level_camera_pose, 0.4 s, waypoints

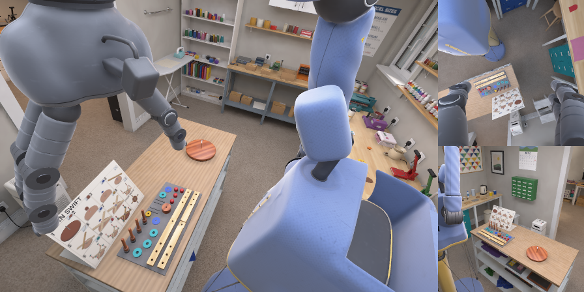R -101 206 179, 3 100 -2, -68 0 -73, 152, tips 0 -92 177, 15 90 178, -15 90 178. Base. Camera 1093, 8 65 76, 99 -13 0
R475551295503600498432500427152t500500500i500500500m500500500 B500500500

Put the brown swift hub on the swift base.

R472557295513598483407506463152
